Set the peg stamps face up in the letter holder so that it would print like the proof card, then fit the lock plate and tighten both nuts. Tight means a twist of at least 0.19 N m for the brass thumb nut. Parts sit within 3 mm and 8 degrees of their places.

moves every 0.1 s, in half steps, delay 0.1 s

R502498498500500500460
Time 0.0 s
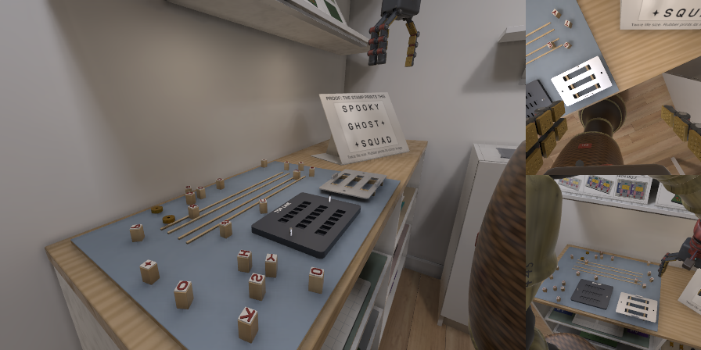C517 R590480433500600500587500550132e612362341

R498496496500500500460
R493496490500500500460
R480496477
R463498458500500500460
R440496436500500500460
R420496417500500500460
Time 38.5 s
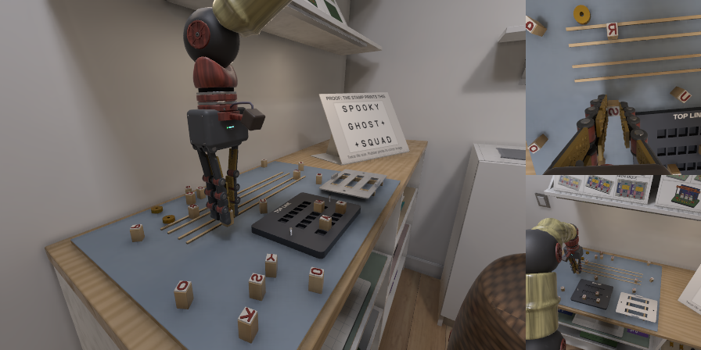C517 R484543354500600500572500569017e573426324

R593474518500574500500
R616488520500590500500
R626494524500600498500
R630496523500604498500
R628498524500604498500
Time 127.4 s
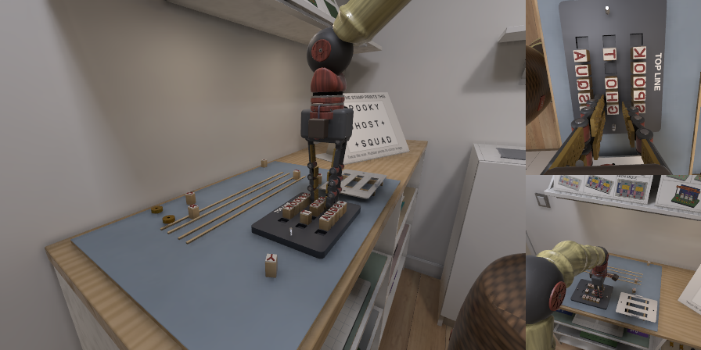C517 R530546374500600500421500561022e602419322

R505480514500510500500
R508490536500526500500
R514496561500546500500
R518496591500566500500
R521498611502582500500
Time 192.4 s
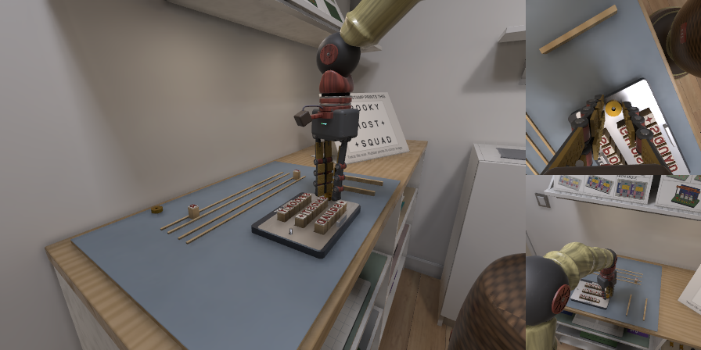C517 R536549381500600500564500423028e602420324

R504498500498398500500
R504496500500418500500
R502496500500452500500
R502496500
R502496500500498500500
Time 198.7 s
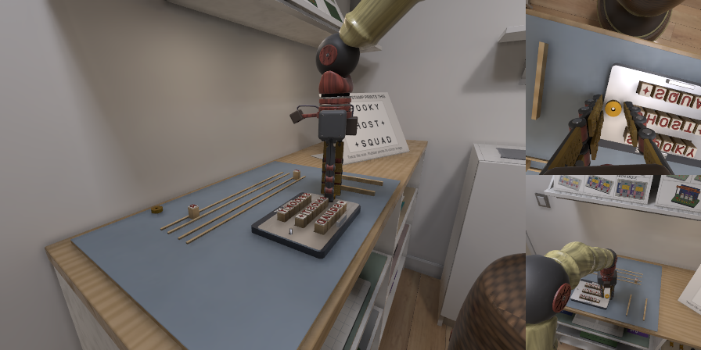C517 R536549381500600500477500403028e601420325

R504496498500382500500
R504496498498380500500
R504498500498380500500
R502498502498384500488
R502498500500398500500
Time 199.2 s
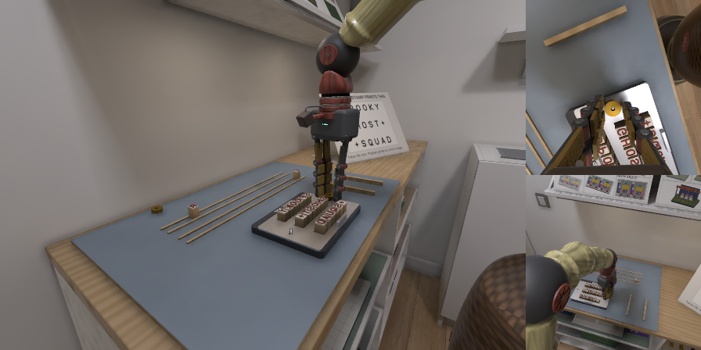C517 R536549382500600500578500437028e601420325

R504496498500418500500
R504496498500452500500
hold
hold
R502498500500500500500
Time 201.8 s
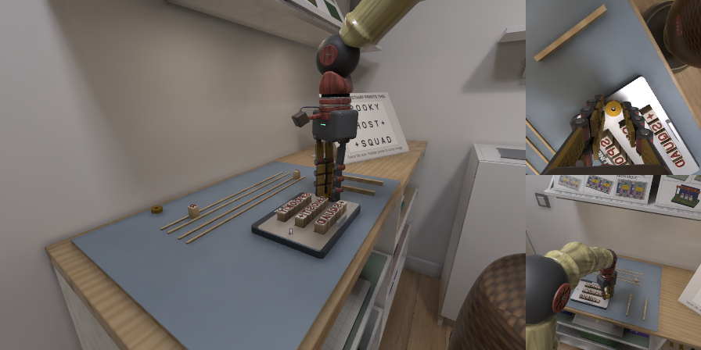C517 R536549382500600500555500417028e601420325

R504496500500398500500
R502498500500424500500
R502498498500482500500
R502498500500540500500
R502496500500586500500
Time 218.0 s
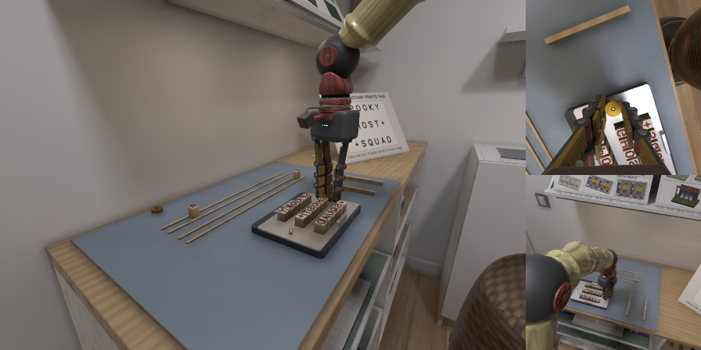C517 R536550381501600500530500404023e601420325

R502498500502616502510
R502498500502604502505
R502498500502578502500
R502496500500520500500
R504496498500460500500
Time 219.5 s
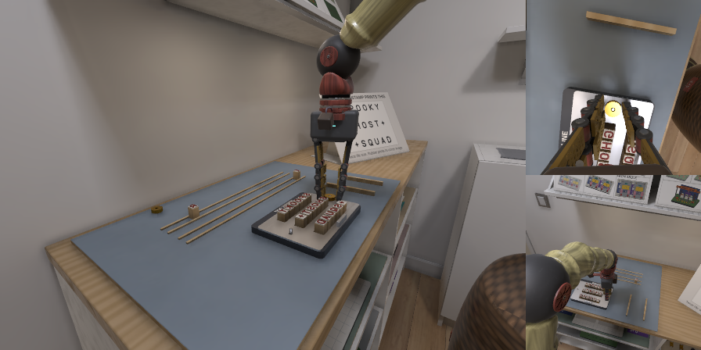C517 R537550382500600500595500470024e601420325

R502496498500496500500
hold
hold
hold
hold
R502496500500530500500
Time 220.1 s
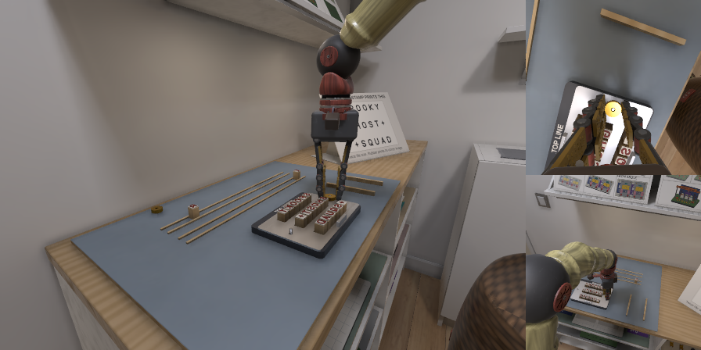C517 R537550382500600500596500471023e601420325

R502496498500562500500
R502496498500592500500
R502496498500608500500
R502496500500618500500
R502496500502620500500
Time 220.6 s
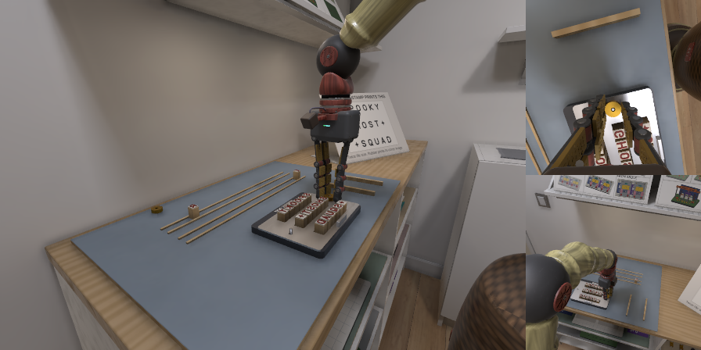C517 R537550381500600500549500413023e601420325

R500496500502620500500
R500496500502616500510
R500496500502602502504
R502496500502576502500
R502496500502520502500
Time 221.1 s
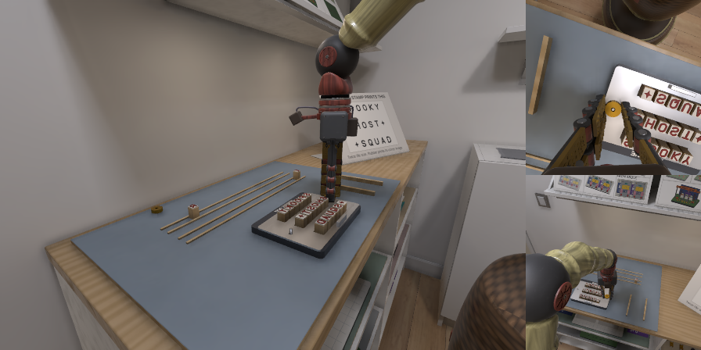C517 R536550381500600500461500408023e601420325

R502496500500460502500
R502496500500414500500
R504498500500392500500
R504498500500382500500
R504498498500380500500
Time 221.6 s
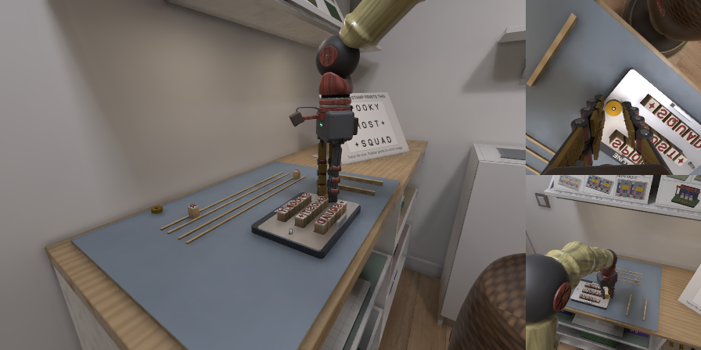C517 R536550382500600500527500404027e601420325

R502496500500380500500
R502496500500384500484
R502496500498398500500
R504496500498424500500
R504498500500482500500
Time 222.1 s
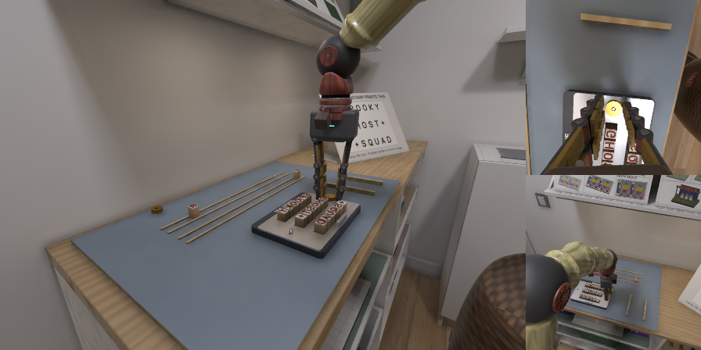C517 R536550382500600500594500465027e601420325

R502498500502540500500
R502498498500586500500
R502496498500608500500
R502496500500618500500
R502496500502614500500
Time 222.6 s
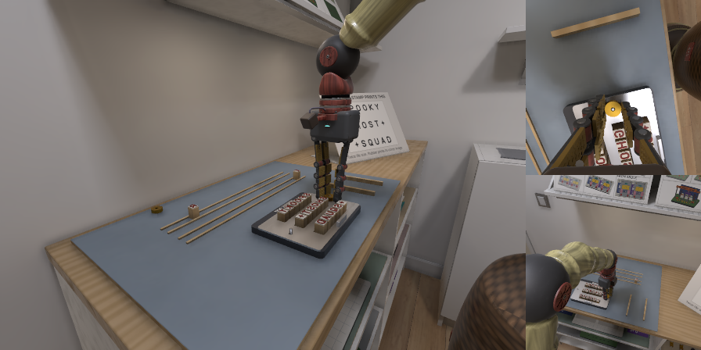C517 R536550381501600500540499408024e601420325

R502496500502590502500
R504496500500474500500
R504496500
hold
hold
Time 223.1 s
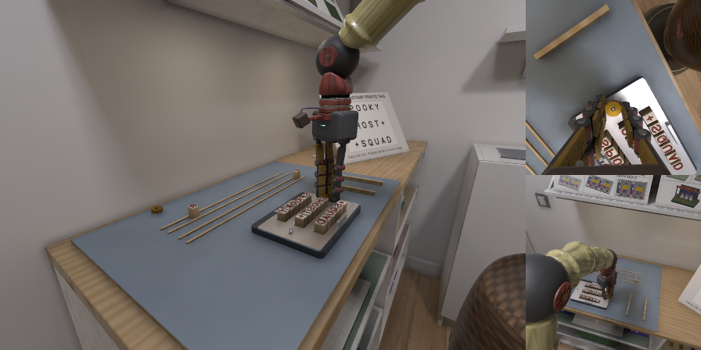C517 R536550381501600500541500409023e601420325

hold
R502496500500542500500
R502496500500584500500
R504496500500602500500
R504496500500594500500
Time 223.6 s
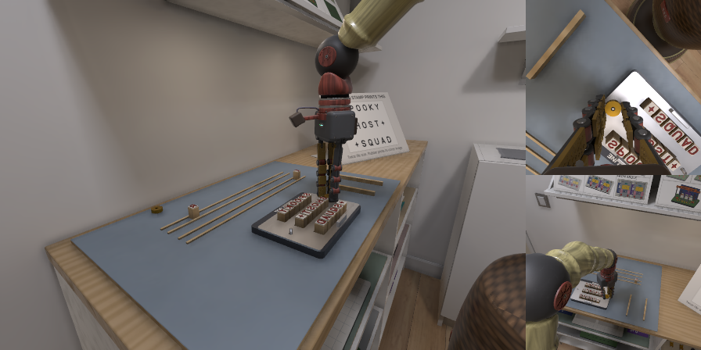C517 R536550381500600499498499400024e601420325

R506498500502568500500
R502498500502540500500
R502498500500520500500
R502496500500512500500
R502496500500508502500
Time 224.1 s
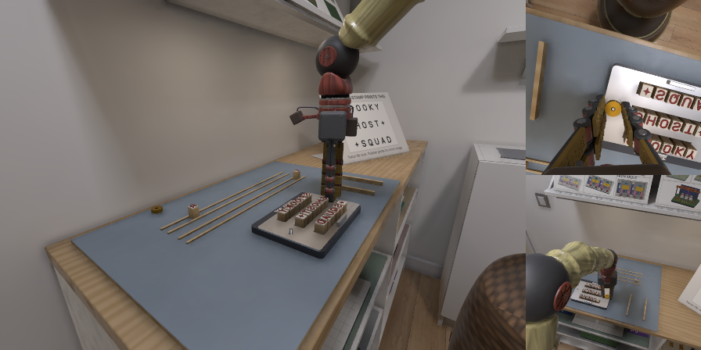C517 R536550381500600499464499407023e601420325

hold
hold
R502496500502500500510
R502496500502496500505
R502496500502476500500
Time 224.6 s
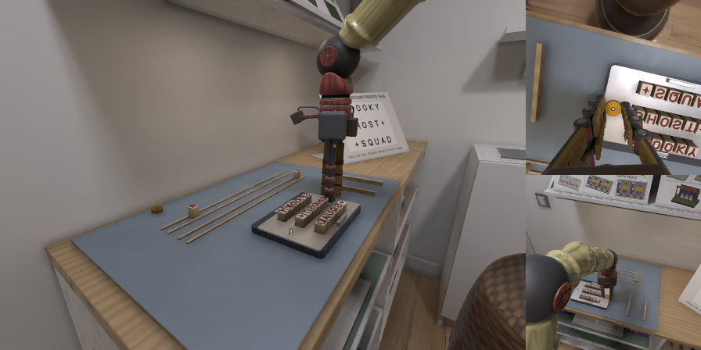C517 R536550381500600500464500407023e601420325

R502496500500456500490
R502496500500444500500
R504498500500446500500
R504498500500464500500
hold
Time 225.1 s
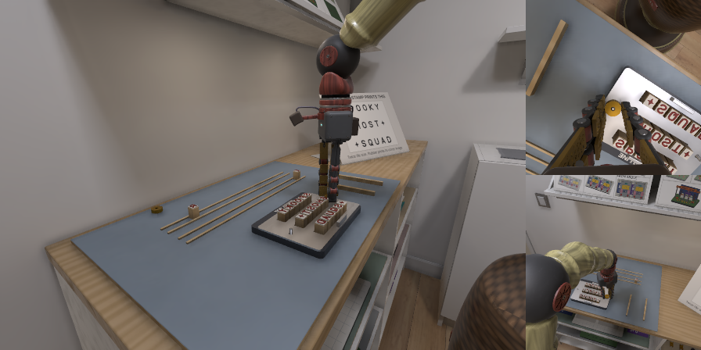C517 R536550381500600500501500400024e601420325

hold
hold
R502496500500522500500
R502496500500544500500
R502496500500544500500
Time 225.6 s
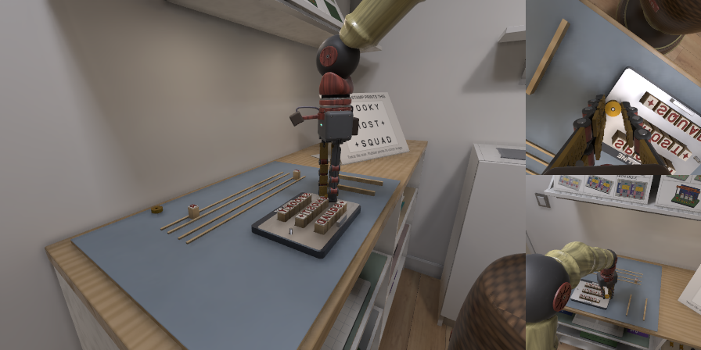C517 R537550381500600499488499401024e601420325

R502498500502526502500
R502498500502512502500
hold
hold
R502496500500500500510
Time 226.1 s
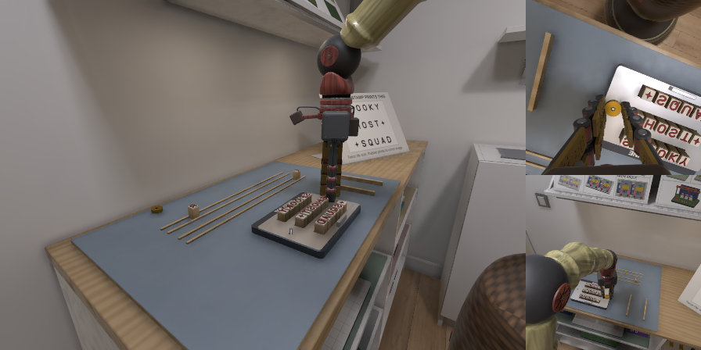C517 R536550381500600500476500403023e601420325

R502496500500500500505
hold
hold
hold
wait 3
R504498498500478500500
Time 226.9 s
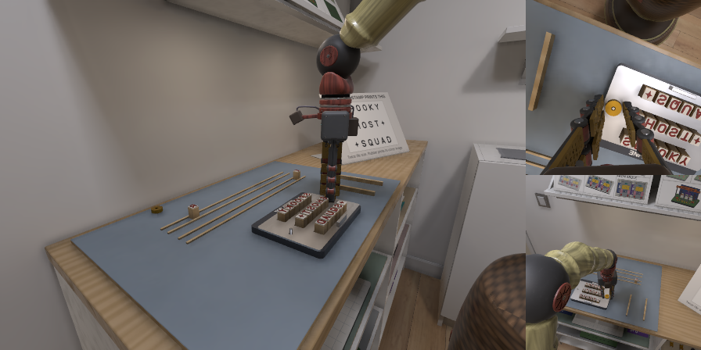C517 R536550381500600500476500403029e601420325

R504498500500454500500
R502498500500436500500
R502496500500434500500
R502496498500446500500
R504496500500462500500
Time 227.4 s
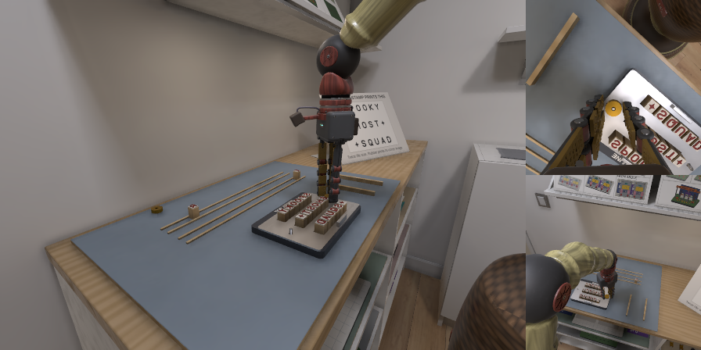C517 R536550381500600500522500403029e601420325

hold
R502498500500494500500
hold
hold
hold
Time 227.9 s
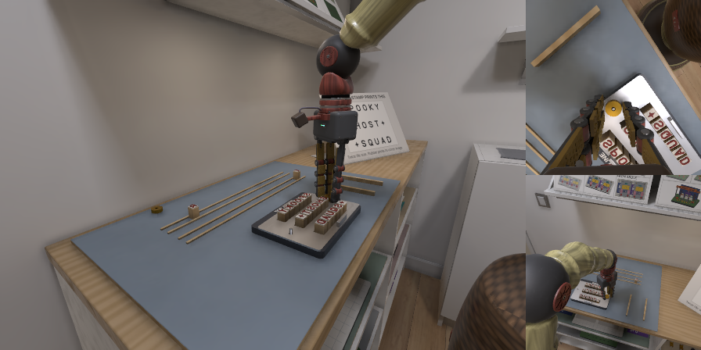C517 R536550381500600500530500405029e601420325

R504496500500500500483
hold
hold
hold
hold
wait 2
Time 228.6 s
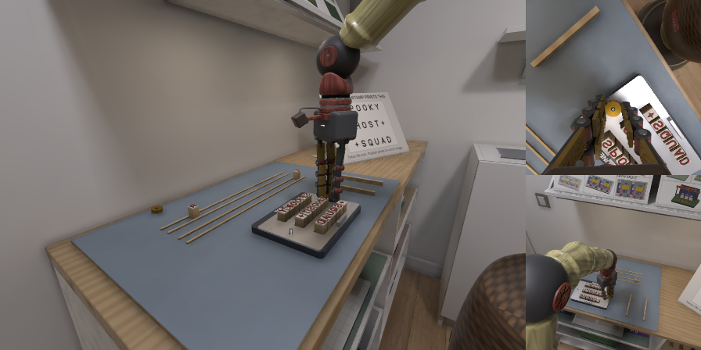C517 R537550381500600500531500405024e601420325

hold
R502496500500520502500
R502496500500558502500
R502496500500590500500
R502496500500606500500
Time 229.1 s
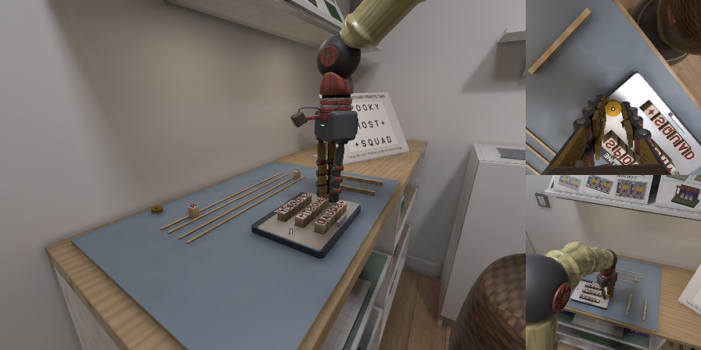C517 R536550381500600500507500400024e601420325

R504496500500480500500
hold
hold
hold
hold
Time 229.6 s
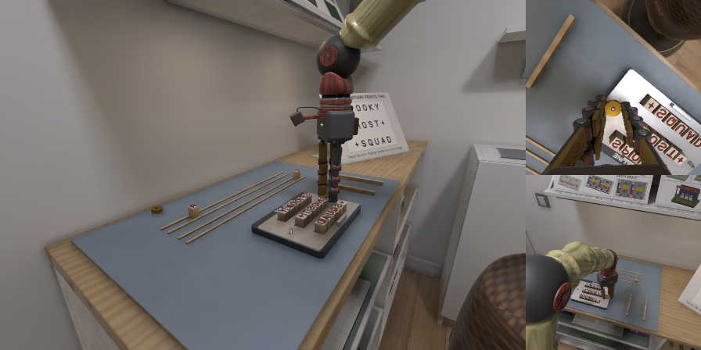C517 R536550381500600499506499400023e601420325

R502498500500538502500
R502498500500574502500
R504498500500584500500
R506498500502566500500
R502498498502540500500
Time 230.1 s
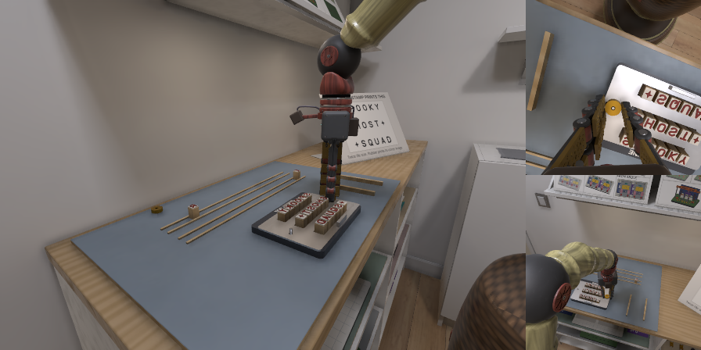C517 R537550381499600499464499407024e601420325

R502498500500518500500
hold
hold
R502496500500502500510
R502496500500502500506
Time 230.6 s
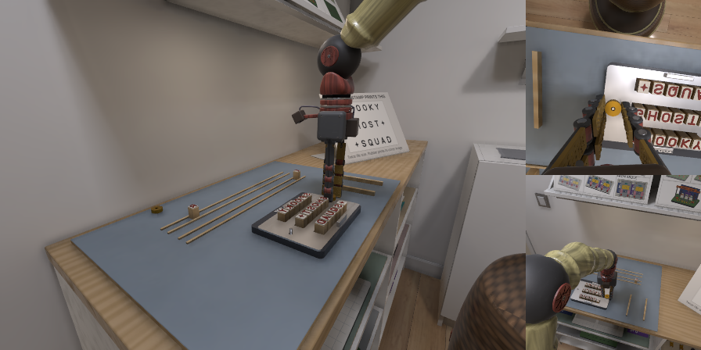C517 R536550381500600500453500412023e601420325

hold
hold
R504498498
hold
hold
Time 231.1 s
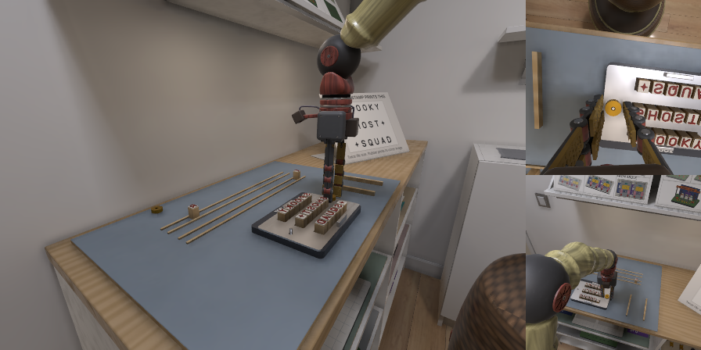C517 R537550381499600500453500412029e601420325

R502496500
hold
hold
hold
R502490500
R502484500502500500507
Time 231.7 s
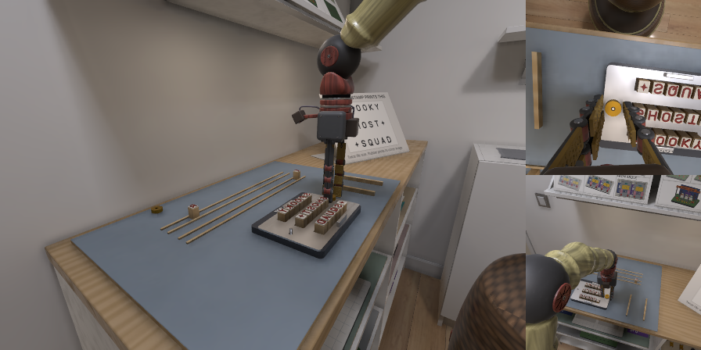C517 R536549382499600500453500412029e601420325

R502472500
R502468498
R498472498500496500500
R488484499500488500500
R464494498500472500500
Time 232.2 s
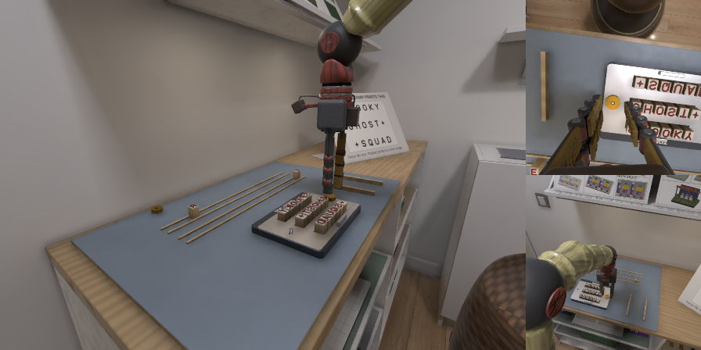C517 R535544381499600501456500410036e603418323

R436496500500454500500
R404496500500434500500
R382496498500418500500
R369496497500408500500
R365498497500404500500
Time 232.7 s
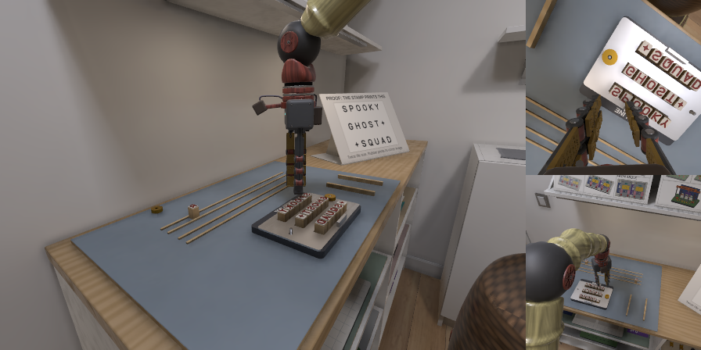C517 R507544381501600501521501402036e587423330

R366496499498402502500
R366496499498402502500
R366496499500404502500
R364496497500404502500
R364496497500402502500
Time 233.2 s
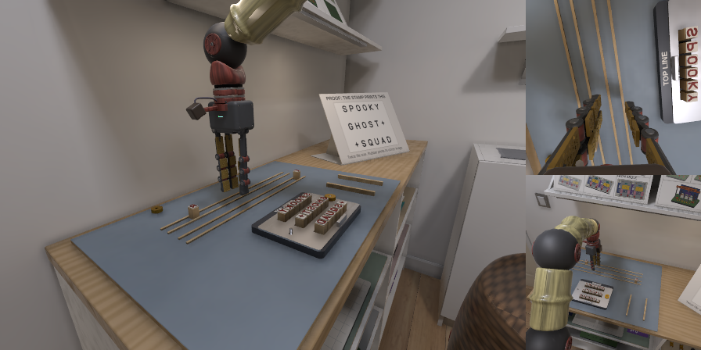C517 R472544381501600500587499451036e563434337

R364496499500402502500
R368496501500406502500
R372496501500410502500
R392506499500422502500
R416516498500438502500
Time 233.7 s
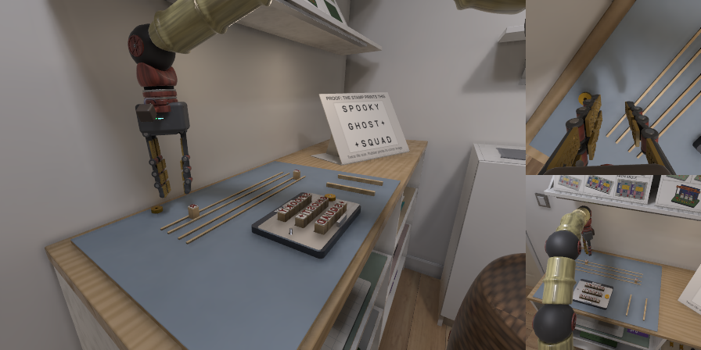C517 R441545380501600501597499525036e539454341

R450524499500460502500
R474522502500480504500
R494516500
R502504500500498502500
hold
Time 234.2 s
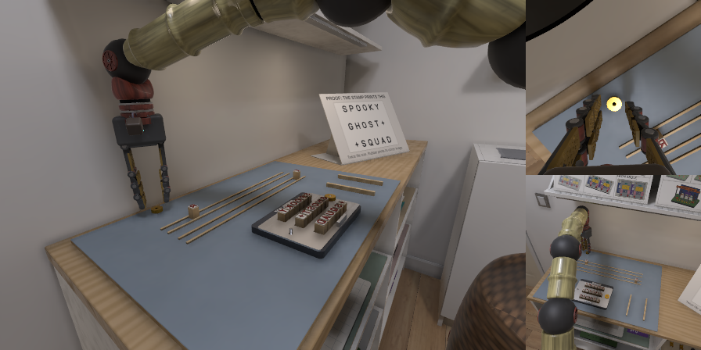C517 R435549380500600501592500538036e533461342

hold
R502498500
hold
hold
R504500500
R504506500
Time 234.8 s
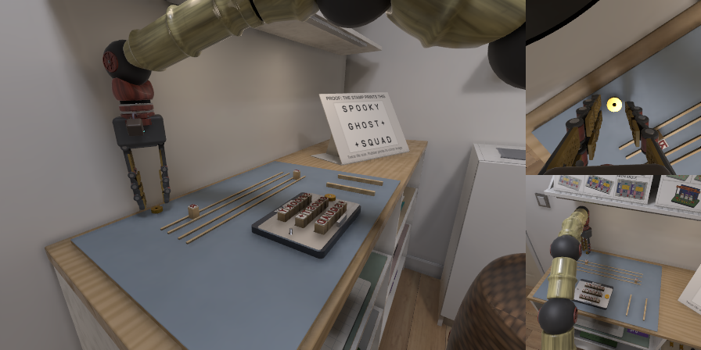C517 R435550381500600501592500538036e533462342

R504512500
R506512500
R506510500
R504508500500500502476
R502506500
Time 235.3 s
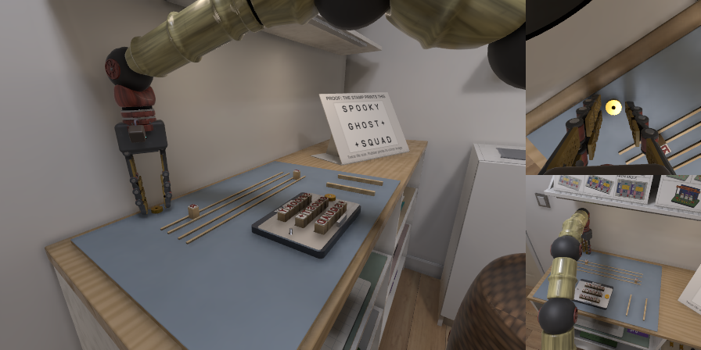C517 R435554381500600501592500538036e533462343

hold
R504498498500500500500
R504496498
hold
hold
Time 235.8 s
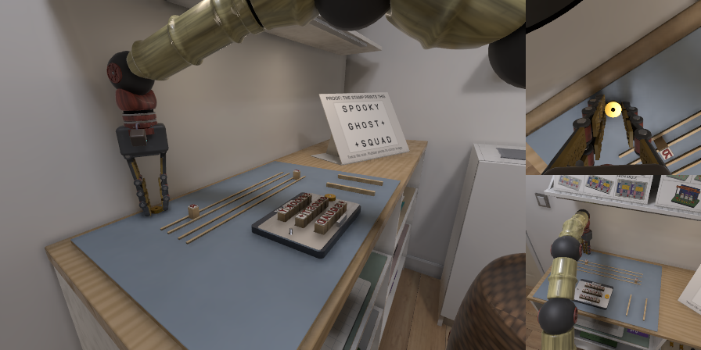C517 R435554381500600501592500538024e533463343

hold
hold
R504488500
R508480497500496500500
R520460493500486500500
R535448484500470500500
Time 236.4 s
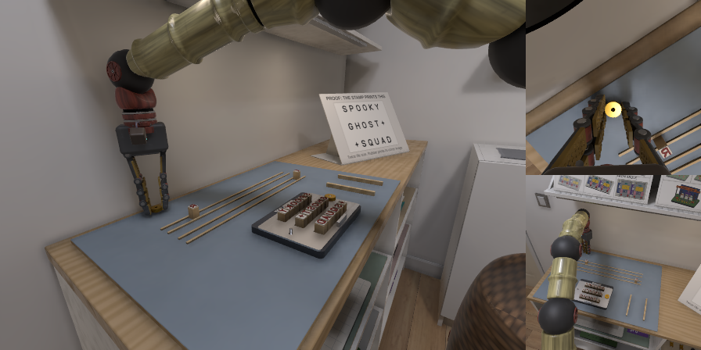C517 R437552380500600500591500542023e534460342

R560442472500446500500
R586454460500422498500
R605472453498404498500
R615486448498394498500
R621496446500388496500
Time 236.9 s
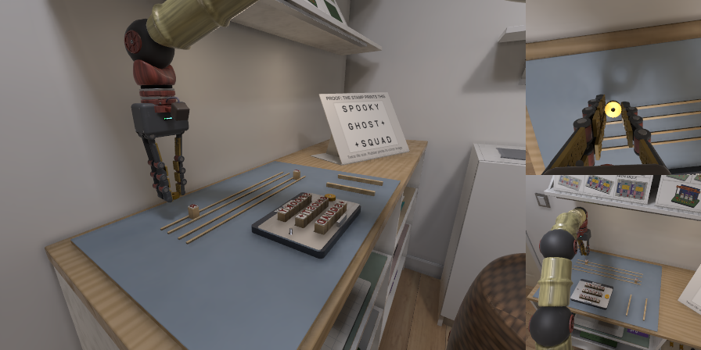C517 R454543372499600500552500585023e553440335

R621498444500388496500
R621498444500388496500
R619498446498388498500
R619496446500386498500
R619496446500388496500
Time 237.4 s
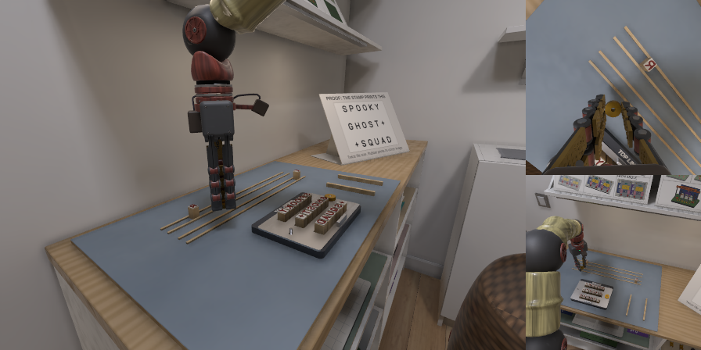C517 R487543357498600500450499586023e576426325

R611498448500396496500
R597504455498408496500
R574510467498430498500
R549512479500454498500
R525508488500476498500
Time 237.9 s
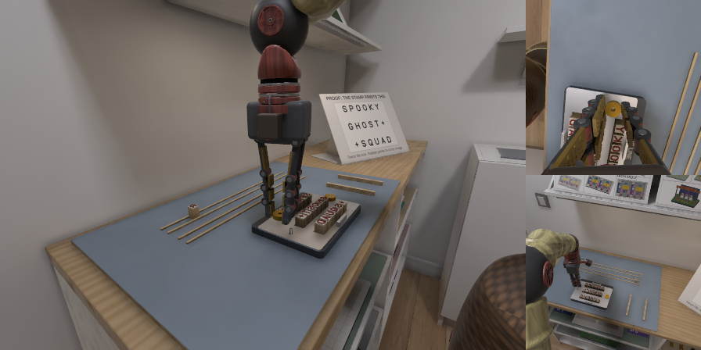C517 R508545347499600500406499533023e593420318

hold
hold
R504496500
hold
hold
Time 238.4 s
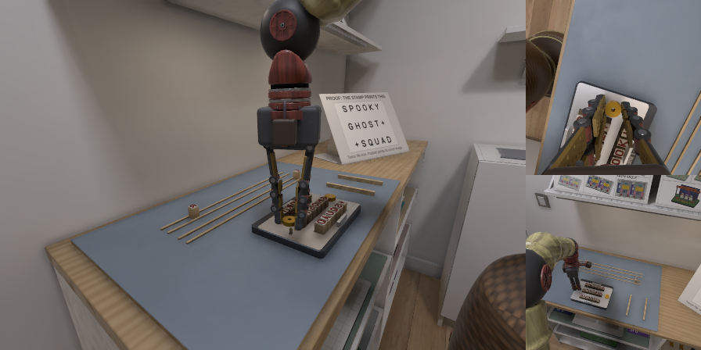C517 R509546347500600500404500529023e593420318

hold
R502498498
R504500496
R504502496
R504504498
